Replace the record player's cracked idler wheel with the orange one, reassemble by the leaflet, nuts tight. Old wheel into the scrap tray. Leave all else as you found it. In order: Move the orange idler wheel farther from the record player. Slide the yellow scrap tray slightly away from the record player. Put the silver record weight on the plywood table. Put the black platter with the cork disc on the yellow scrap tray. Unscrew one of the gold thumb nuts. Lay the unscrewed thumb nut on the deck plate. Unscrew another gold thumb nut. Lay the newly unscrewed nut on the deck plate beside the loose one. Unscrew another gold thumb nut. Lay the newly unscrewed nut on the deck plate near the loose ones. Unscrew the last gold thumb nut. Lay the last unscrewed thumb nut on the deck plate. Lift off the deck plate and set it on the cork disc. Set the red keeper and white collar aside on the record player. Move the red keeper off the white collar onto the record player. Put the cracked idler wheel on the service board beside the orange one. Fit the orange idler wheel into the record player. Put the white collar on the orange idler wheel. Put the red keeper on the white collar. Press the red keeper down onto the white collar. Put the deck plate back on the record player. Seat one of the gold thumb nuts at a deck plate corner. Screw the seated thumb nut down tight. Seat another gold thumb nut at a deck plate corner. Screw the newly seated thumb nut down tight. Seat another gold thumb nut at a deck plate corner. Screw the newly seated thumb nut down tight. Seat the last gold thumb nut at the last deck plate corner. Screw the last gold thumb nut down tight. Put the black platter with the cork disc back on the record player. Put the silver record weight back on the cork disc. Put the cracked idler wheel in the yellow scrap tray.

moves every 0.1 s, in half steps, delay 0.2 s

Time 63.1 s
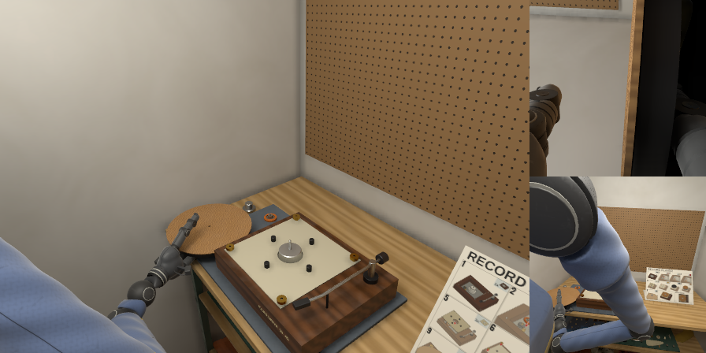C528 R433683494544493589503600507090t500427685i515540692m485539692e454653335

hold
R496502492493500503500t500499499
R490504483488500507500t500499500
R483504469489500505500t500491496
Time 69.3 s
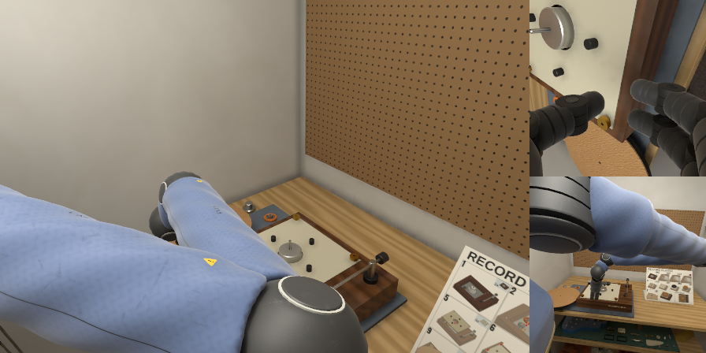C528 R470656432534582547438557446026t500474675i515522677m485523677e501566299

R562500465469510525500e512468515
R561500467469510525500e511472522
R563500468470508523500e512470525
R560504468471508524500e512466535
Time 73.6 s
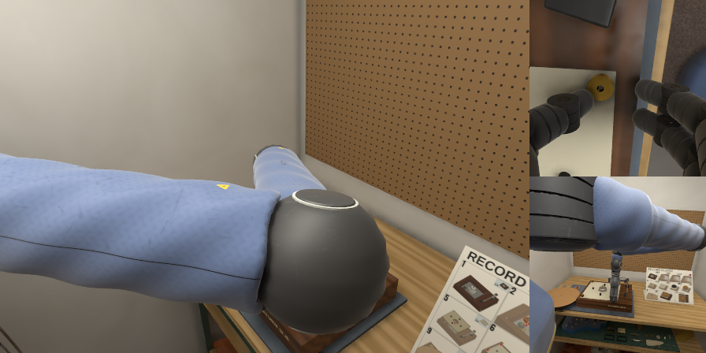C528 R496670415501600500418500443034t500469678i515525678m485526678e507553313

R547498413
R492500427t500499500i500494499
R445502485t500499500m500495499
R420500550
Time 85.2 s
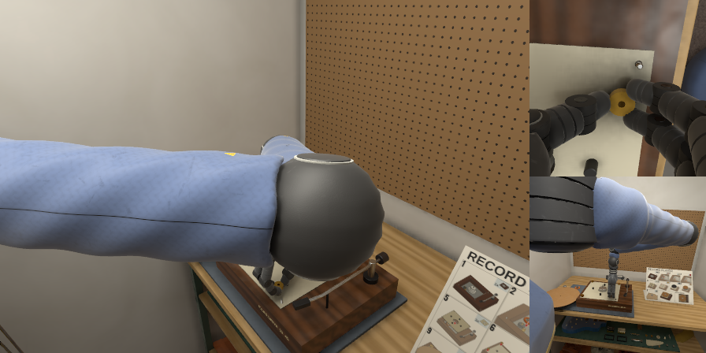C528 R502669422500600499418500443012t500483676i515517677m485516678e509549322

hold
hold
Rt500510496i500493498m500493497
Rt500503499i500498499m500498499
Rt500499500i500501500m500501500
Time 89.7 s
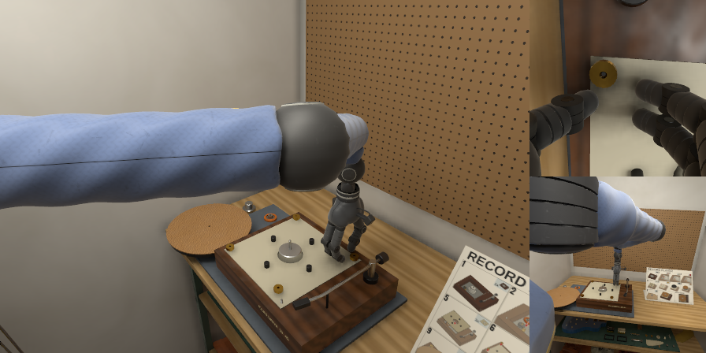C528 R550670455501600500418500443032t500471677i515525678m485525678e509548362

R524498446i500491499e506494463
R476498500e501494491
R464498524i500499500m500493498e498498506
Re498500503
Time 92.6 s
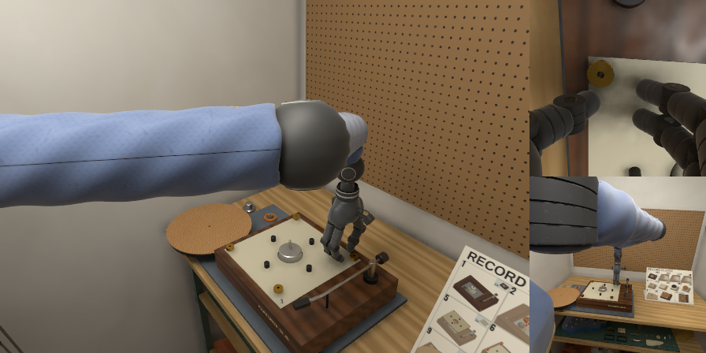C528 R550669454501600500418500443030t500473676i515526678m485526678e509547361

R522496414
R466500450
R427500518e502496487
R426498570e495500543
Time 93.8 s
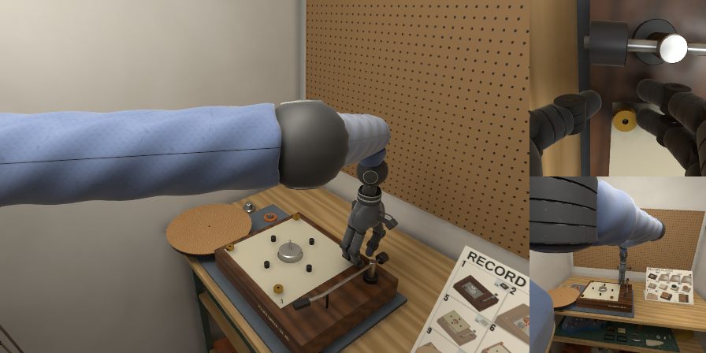C528 R561669444499600500418499443031t500473676i515526678m485527679e509547357

R469500581
R532506553
R569498484e496496524
R565496426
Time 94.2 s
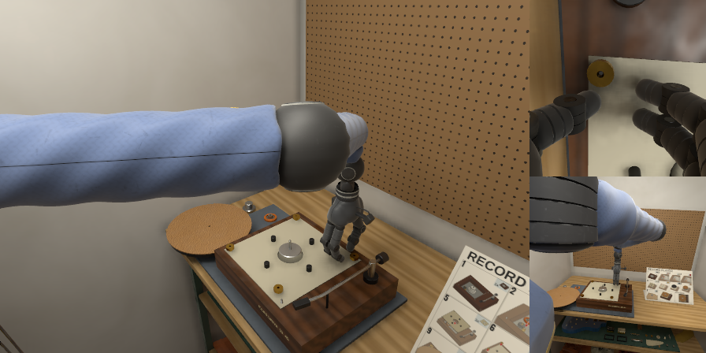C528 R550669454501600500418500443030t500473676i515526678m485526678e509547361

R522496414
R467502449
R428502517
R426498570
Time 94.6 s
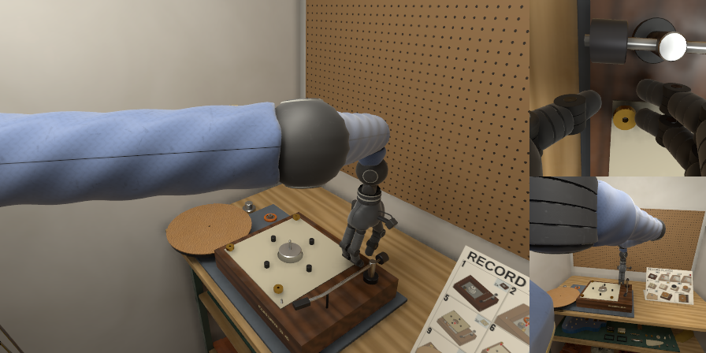C528 R560669445500600500418499443031t500473676i515526678m485527679e509546357

R470500583
R532508553
R569500484
R566496424e506490463
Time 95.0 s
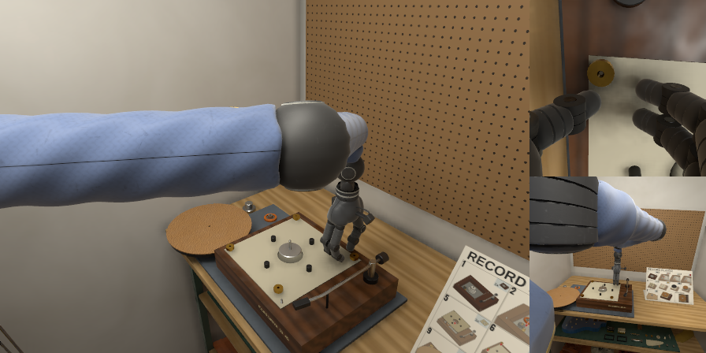C528 R550669454501600500418500443030t500473676i515526678m485526678e509547361

R522496414e510490427
R466500450e508494435
R428502517
R426498570
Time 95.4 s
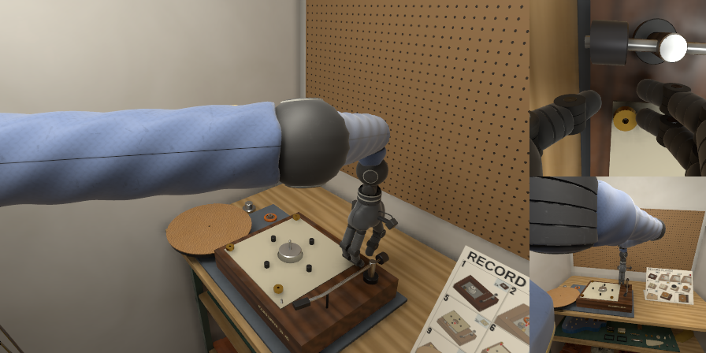C528 R561669445500600500418499443031t500473676i515526678m485527679e509546357

R470500583
R529506554t500503500
R567500483t500501500
R566498424
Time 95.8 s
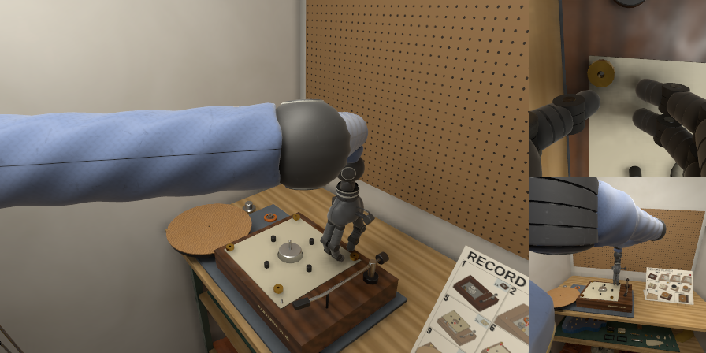C528 R550669454501600500418500443031t500472677i515526678m485526678e509547361

R522498414
R466500450
R427500518e502496487
R427498569e495498543
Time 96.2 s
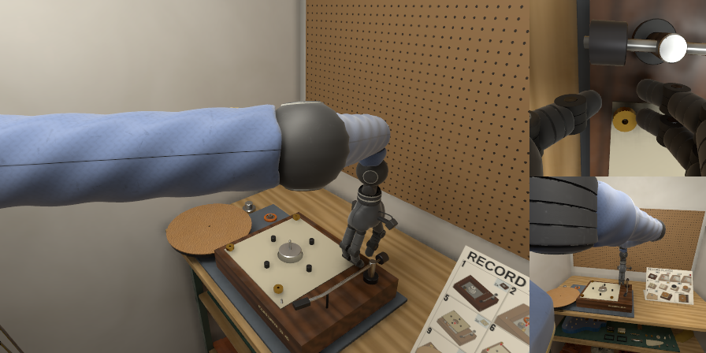C528 R561669445500600500418499443031t500473677i515526678m485527679e509547357

R468500582e490506578
R530508552e488510579
R569500484
R566496431501502498500
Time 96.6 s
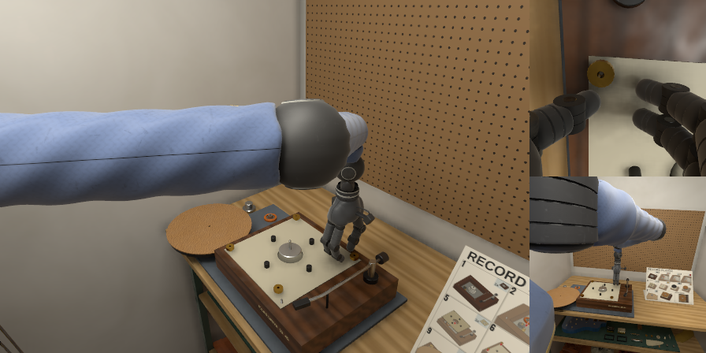C528 R550669454501600500418500443030t500473677i515526678m485526678e509547361

R521500447501512498500
R472506498501520498500
R464510524501526498500m500495499
R482506512500526500500
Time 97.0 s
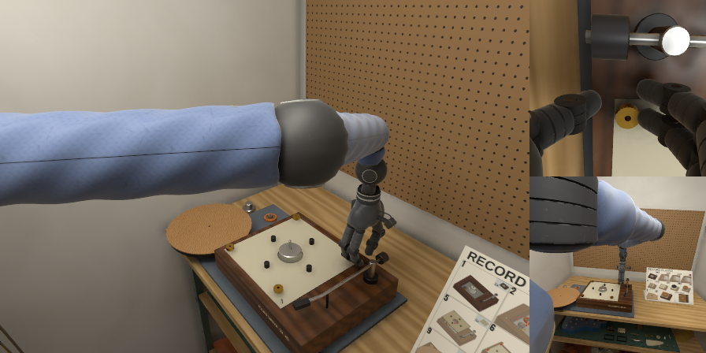C528 R560669447500600500416500446032t500473677i515526678m485529679e509547360

R496502499500516500500m500499500
hold
Rm500501500
hold
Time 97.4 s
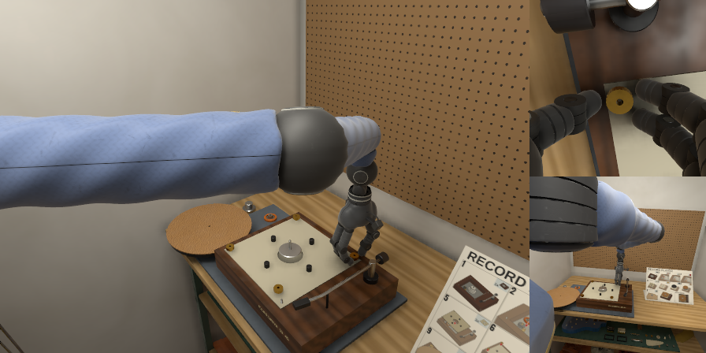C528 R556671450500600500408500460030t500473677i515526678m485525678e509549360

hold
hold
R499500497
hold
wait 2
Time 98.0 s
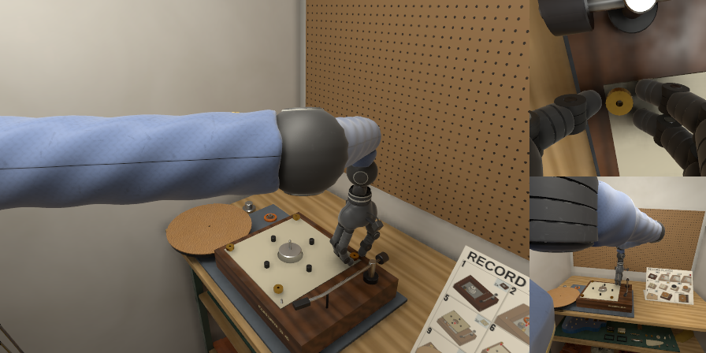C528 R556671450500600500408500461030t500473677i515526678m485526678e509549360

Rt500505500i500494500m500495500
hold
Rt500505500m500495500
Rt500505500i500494500m500495500
Rt500505500i500494500m500495500
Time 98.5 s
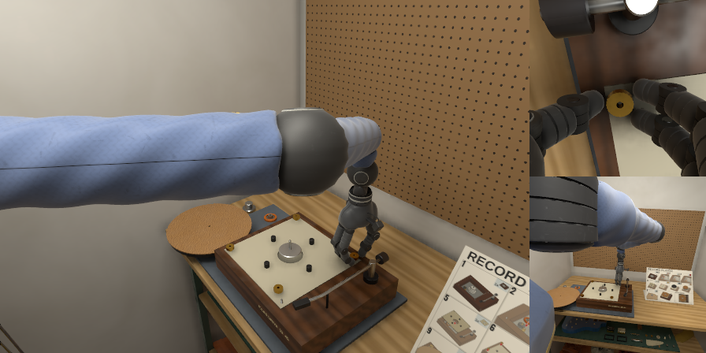C528 R557671450500600500408500461023t500477677i515522678m485523678e509549360

Rt500501500i500494500m500495500
Rt500499500i500499500m500494500
Rt500504499i500497499m500498499
Rt500511496i500494497m500495497
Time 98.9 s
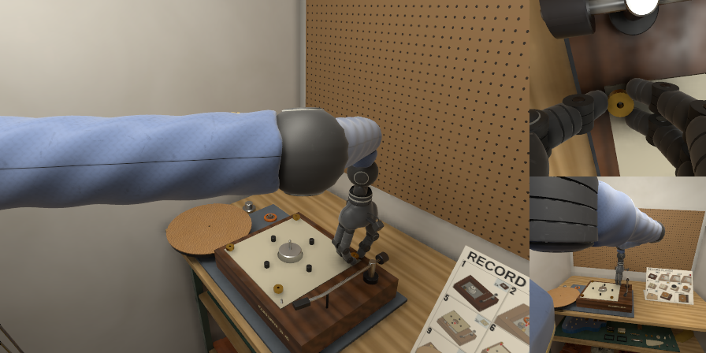C528 R557671450500600500408500461015t500479677i515517679m485517679e509549360

Rt500516494i500490496m500492496
Rt500515494i500489496m500490496
hold
hold
hold
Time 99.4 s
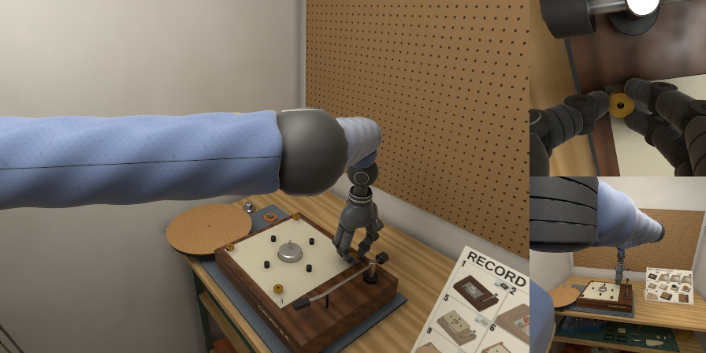C528 R557671450500600500408500460012t500482676i515515678m485517678e509549360

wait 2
R496498499500494500500
R496498499500484500500
R496498499500476500500
R496498499500472500500
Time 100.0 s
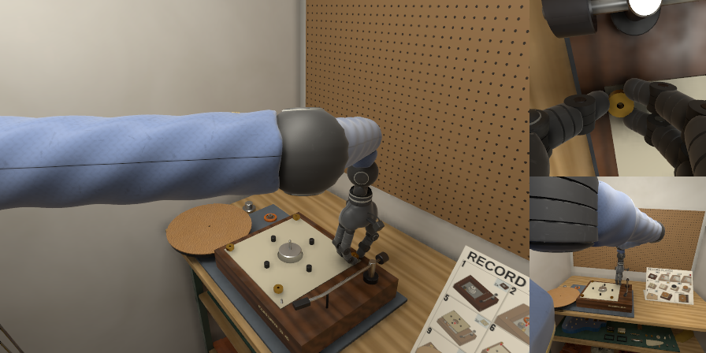C528 R557671450500600500409500458011t500482676i515515678m485516678e509549360

R496496499500478500500
R496494499500486500500
R496488499
R496480499
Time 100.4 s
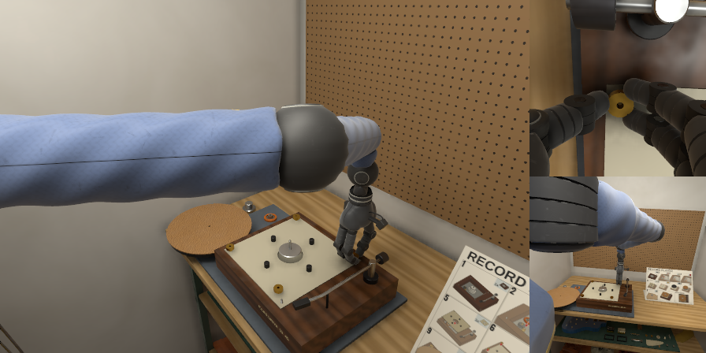C528 R557671450500600500418500443011t500481676i515514678m485516678e509548360

R496474499
R496470499501502498500
R494476498
R491480499500502500500t500504499i500495498m500495499
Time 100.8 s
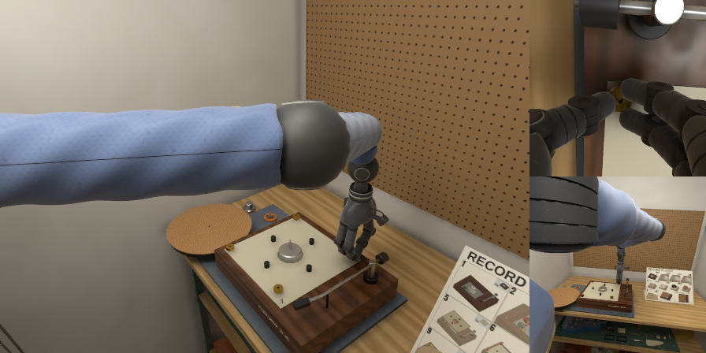C528 R556668450500600500419500442000t500491673i515510677m485512676e509547359

R476486496t500491505i500505503m500506503
R475492495t500495505i500501503m500502503
R486496495t500497504m500501503e501492498
Rt500502501i500497501m500497501e502492508
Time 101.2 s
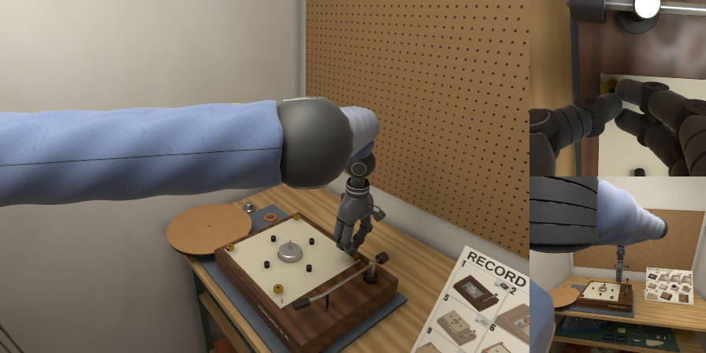C528 R553664449500600500418500443000t500490674i515508677m485510676e509545356

Rt500504500m500496500
Rt500504498i500496498m500497498
Rt500500499i500500499m500501499
Rt500491500i500509500m500510500
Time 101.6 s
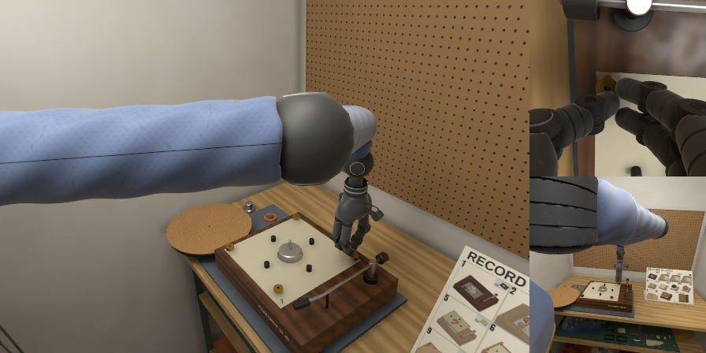C528 R553664449500600500418500443000t500491676i515507678m485508678e509543356

Rt500483501i500517501m500516501
Rt500483501i500518501m500516501
Ri500512500
hold
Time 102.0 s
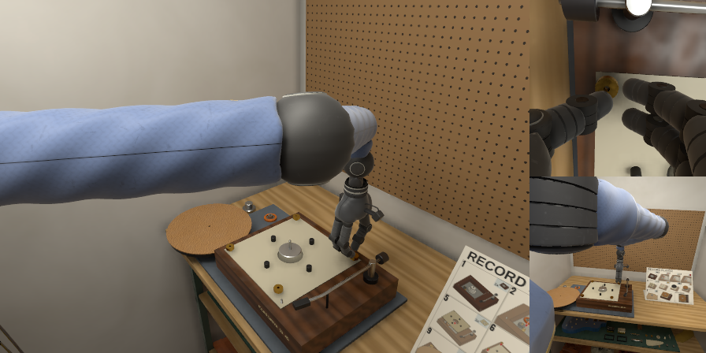C528 R553664449500600500418500443015t500480676i515517678m485518678e509543356

hold
hold
R508498503
R520500506
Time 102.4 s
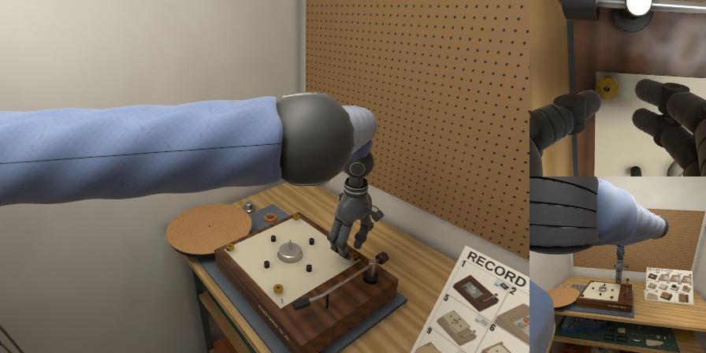C528 R553664449500600500418500443030t500473677i515525678m485526678e509543356

R520500506
hold
hold
hold
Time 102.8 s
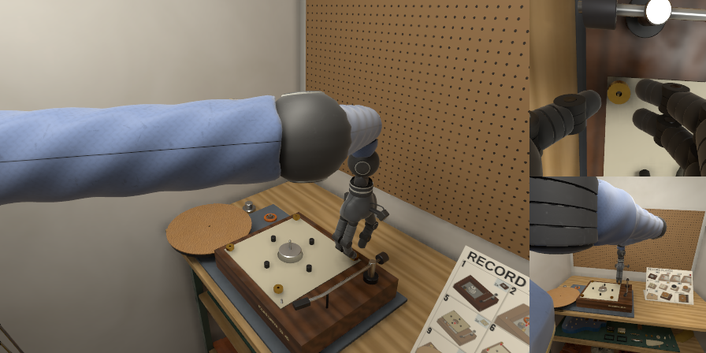C528 R557664450500600500418500443030t500473677i515525678m485526678e509544359

R497512501
R497524501
R497528501
R497520501
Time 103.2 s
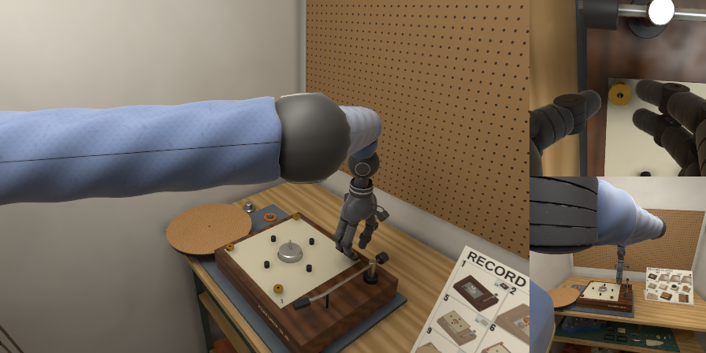C528 R557666450500600500418500443030t500473677i515525678m485526678e509544359

R496512499
hold
hold
hold
